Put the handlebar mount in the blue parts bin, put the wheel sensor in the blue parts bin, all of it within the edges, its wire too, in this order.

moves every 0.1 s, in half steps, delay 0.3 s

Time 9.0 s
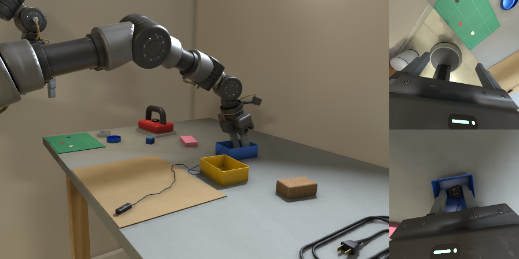C513 R541571488529594518552500415039e472491431 L381531489500600500593500463110e318440466

hold
hold
hold
hold
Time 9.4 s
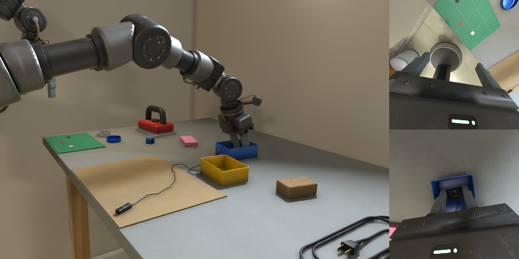C513 R541571488529594518552500415038e472491431 L381531489500600500593500463110e318440466

R501480502
R501456502e497490499
R498424497498498501500e495478496
R488410484497496502500e496464486
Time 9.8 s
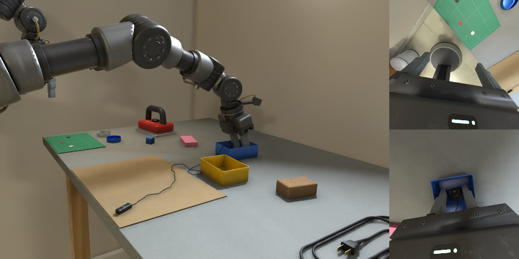C513 R541571488529594518552500415038e472491431 L381531489500600500593500463110e318440466

R465416456495492503500e502428451
R442438423492490505500
R426464398490488506500
R419486390490486506497
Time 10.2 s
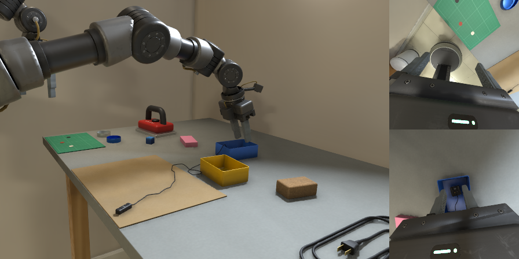C513 R541559487528594518553500415038e471486430 L381531489500600500593500463110e318440466

R419500390491486508500
R416502390489486509500
R415502388489486509500
R416502390491486508500
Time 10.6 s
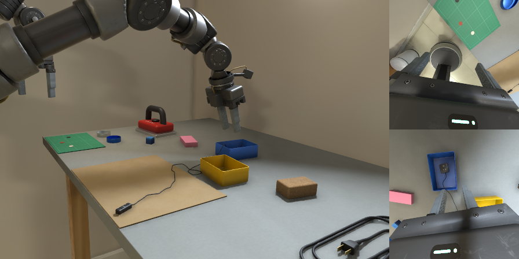C513 R528550469524596515560497420037e474469408 L381531488500600500593500463110e318440465

R416502390491486508500
R415502388490486511500
R417502387490486511500
R415504388490486511497e487506397
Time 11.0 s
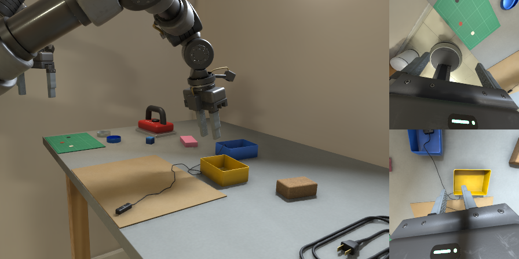C513 R511550447518598512568496427035e476464383 L381531489500600500593500464110e318440466

R416502390491486508497e471490405
R415502388492486510500e461488404
R415502388492486510500e455490406
R416504390492486510500e443482410
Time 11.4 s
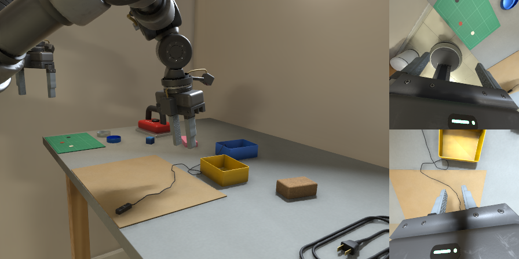C513 R495551425512599508575496434035e476466361 L381531489500600500593500463110e318440466

R423514400492488510500e447486423
R430528412492488510500
R454542442494490509500
R476546470495494508500
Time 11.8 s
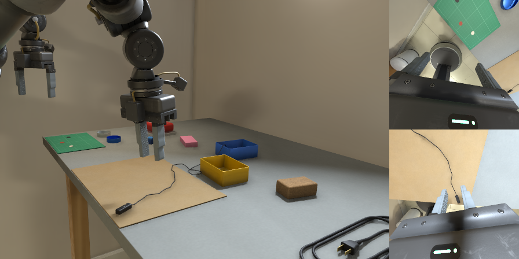C513 R480551406507600505581497442032e467463341 L381531489500600500593500464110e318440466

R492534491
R496514498498498501500
hold
hold
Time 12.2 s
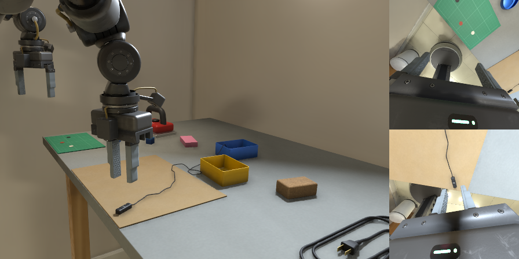C513 R469557390501600501585499448032e463466332 L381531488500600500593500463110e318440466

hold
R499516498
R498534497e498478523
R494552494e485428562
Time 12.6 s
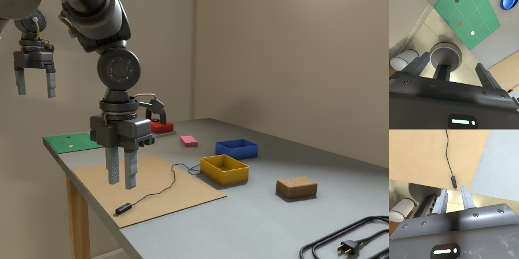C513 R468560390500600500586500449032e464467332 L381531489500600500593500463110e318440466

R494556494e481410594
R493546497500502500500e499448577
R497534499e512490537
R502518499
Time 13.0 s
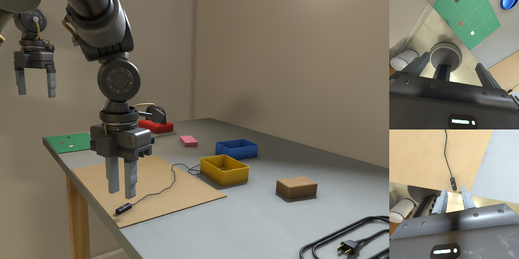C513 R468566389500600500586500449032e463462338 L381531488500600500593500463110e318440465

hold
hold
R497500502500500500494
hold
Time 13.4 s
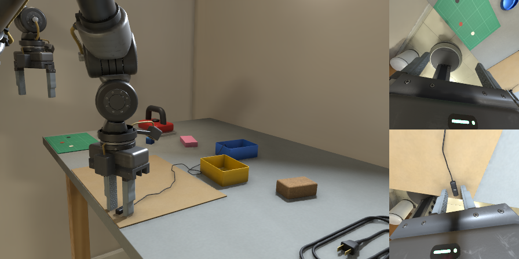C513 R467573389500600500586500449032e464456348 L381531489500600500593500464110e318440466

R500500500500500500494
R501500497500500500494
R500500500500500500494
R500500500500500500494
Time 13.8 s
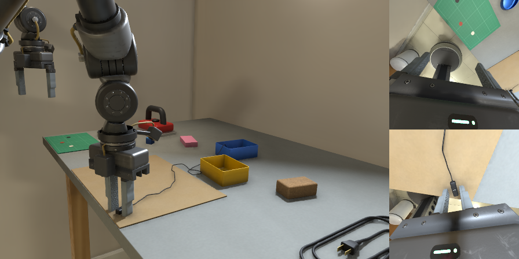C513 R467573389500600500586500448026e464456348 L381531489500600500593500464110e318440466

R500500500500500500494
R500500500500500500495
hold
R500500500500500500497
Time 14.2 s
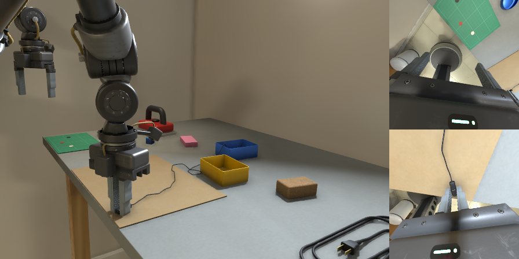C513 R467573389500600500586500448014e464456348 L381531489500600500593500463110e318440466

R500500500500500500497
R500500500500500500497
R500500500500500500497
R500500500500500500497
R500500500500500500497
R500500500500500500497
R500490500500500500497
R498470501500500500497e471470499
R502442506501492497504e456464483
R507416515501482497500e454478458
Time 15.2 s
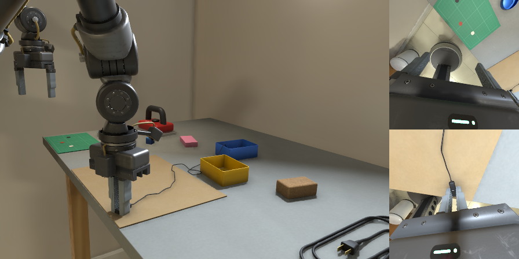C513 R467573389500600500586500448011e464456348 L381531489500600500593500463110e318440466

R523414537502464496500e486508455
R548434569503446493500e521520499
R569464598502432492500
R579486614502428492500
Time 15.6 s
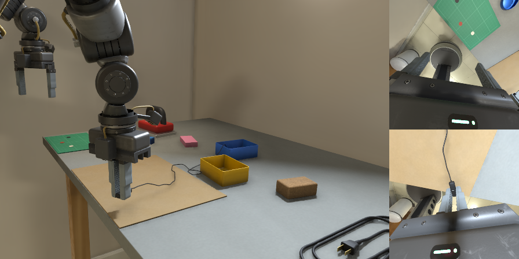C513 R468563390501600500588499453011e457451344 L381531489500600500593500463110e318440465

R576498617501428490500
R576500617503428489500
R575500616501428487500e526500609
R577500615501428487500e515498611
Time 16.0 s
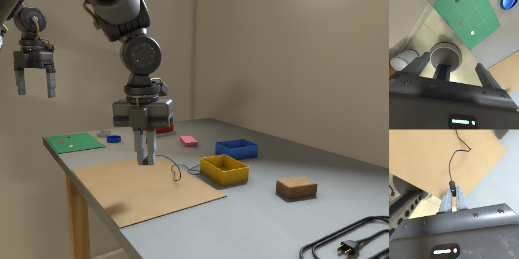C513 R480554407504600503600496494011e463454351 L381531488500600500593500463110e318440465

R579500618500426486500e514506612
R578502616498428485500e517522603
R578502616497428483500e519534601
R577502615497430483500e519542597
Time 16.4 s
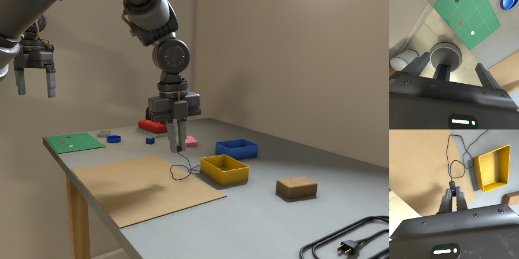C513 R493553427509599506592490537011e469454373 L381531488500600500593500463110e318440465

R579500614497430483500e512546599
R580500615497428483500e505550606
R576504613494432483500e492550611
R571508604494438483500
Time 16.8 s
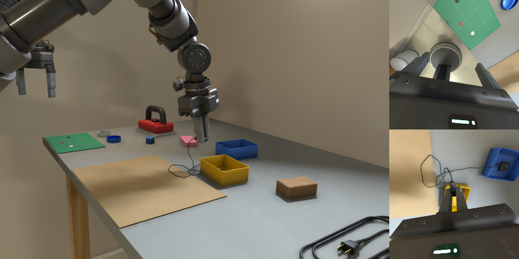C513 R510553453514598510557483581011e472460394 L381531489500600500593500463110e318440465

R557518582496454486500
R539532554499476491500
R522532527
R511518510
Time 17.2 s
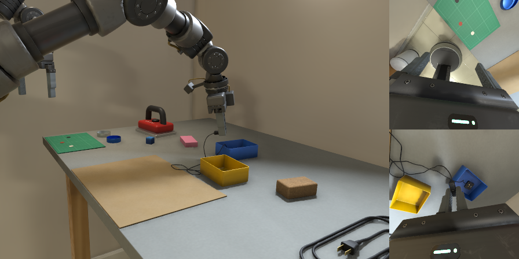C513 R525554476519597514513483598011e471470417 L381531489500600500593500463110e318440466

hold
hold
hold
R502516499
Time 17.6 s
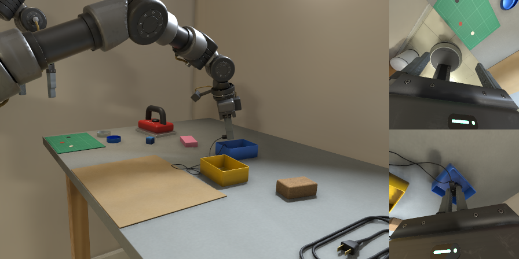C513 R531559483521597515502484599011e470478425 L381531489500600500593500463110e318440466

R503534501
R504550500
R506554501
R506546501
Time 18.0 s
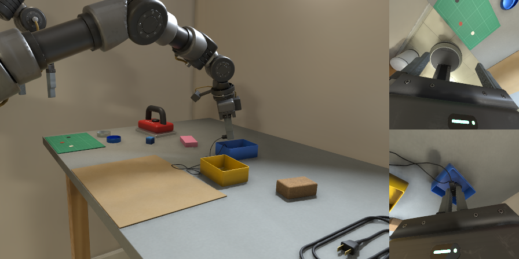C513 R531560483521596516502484599011e471478426 L381531489500600500593500463110e318440466

R503532501500500500510
R502516499500500500509
R500506500
hold
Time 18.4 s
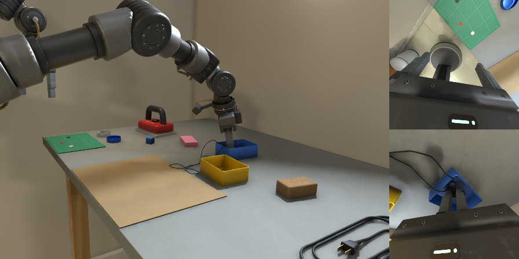C513 R532569484521597515502484599011e472484427 L381531489500600500593500463110e318440466

hold
hold
hold
R495480496
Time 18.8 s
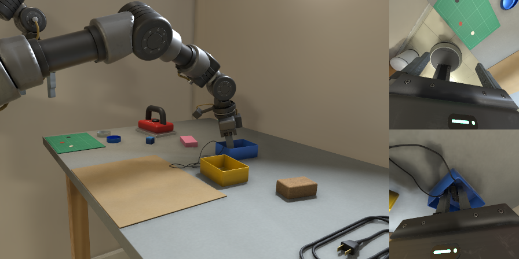C513 R532572484521597516502484599020e473486427 L381531489500600500593500463110e318440466

R491460494501502502500
R489434493502514503500
R485420488504532507500
R474420481509562514500
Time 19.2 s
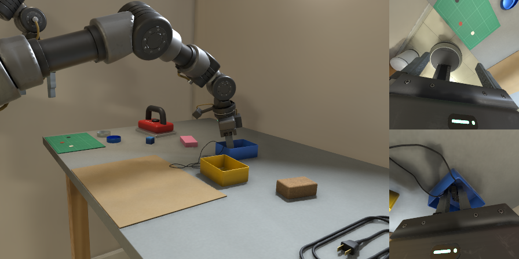C513 R532571483521597515502484599020e473485427 L381531489500600500593500463110e318440466

R463434471513590520500
R447462458512606523500
R435486446510608524497
R427498440509610522500
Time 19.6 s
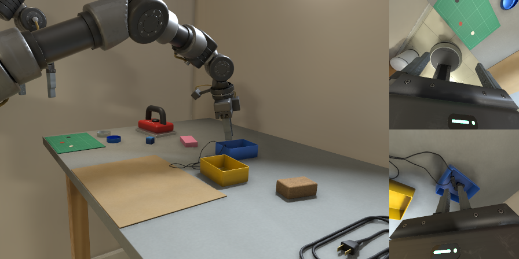C513 R529557481519597515524481595020e471476423 L381531489500600500593500463110e318440466

R424500439507612522500
R424500439506612520500
R425500441505610518500
R424500439502612518500e510492441
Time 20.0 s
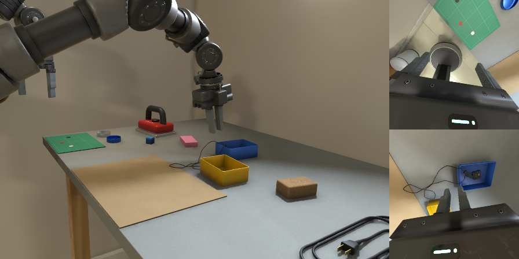C513 R517552471514598511584483551017e474471411 L381531489500600500593500463110e318440466

R427506440501612516500e501484452
R434526447498612515500e504496465
R448546459497608514500
R471558476497594511500
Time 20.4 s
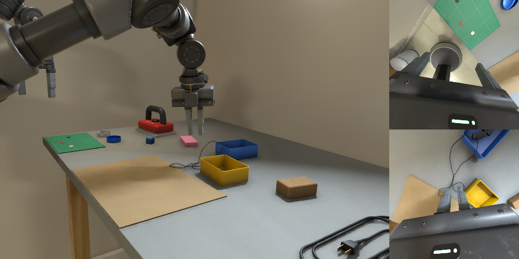C513 R503552461509599507599492486017e478470397 L381531489500600500593500464110e318440466

R490554492498570508500
R497534499498540504500
R497512499
R497500499500502500500
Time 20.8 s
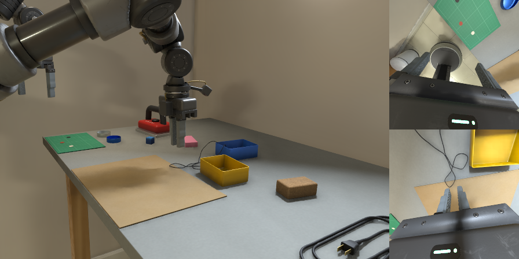C513 R491559451502600501556500417017e480473391 L381531489500600500593500463110e318440466

hold
hold
R501514502
R499526503
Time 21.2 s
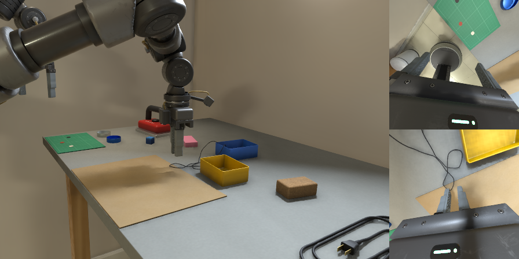C513 R491563451501600500540500408017e482475392 L381531489500600500593500463110e318440466

R501538502
R502542503
R501538502
R501526502
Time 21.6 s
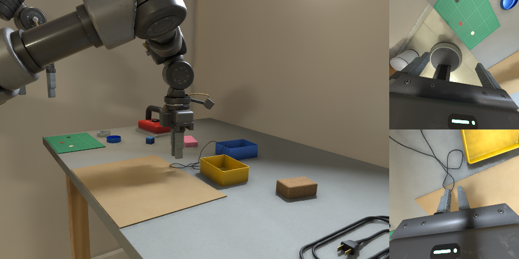C513 R491565451500600500540500408017e482476393 L381531489500600500593500463110e318440466

R500512500
hold
R500504500500500500483
hold
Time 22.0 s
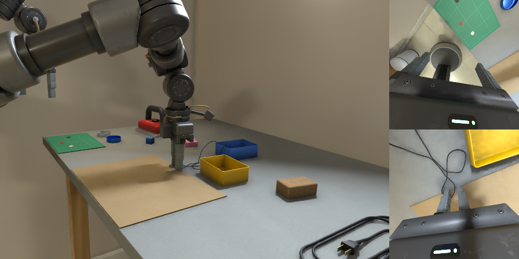C513 R491573451500600500540500408017e483480395 L381531489500600500593500463110e318440466

hold
hold
hold
hold
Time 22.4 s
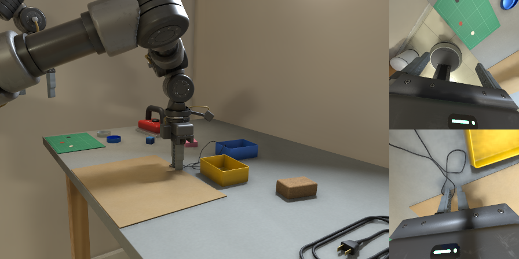C513 R491573452500600500540500408008e483480395 L381531488500600500593500463110e318440466

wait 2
R500482500
R501460502
R515438512502500499500
R532432525502500496500
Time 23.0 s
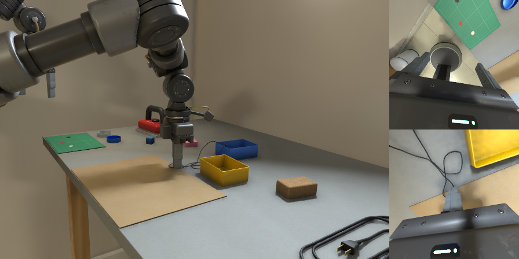C513 R491573451500600500540500408000e483480395 L381531488500600500593500463110e318440466

R558454544505500492500
R578482560506500491500
R589500567506500491500
R590502568508500490500
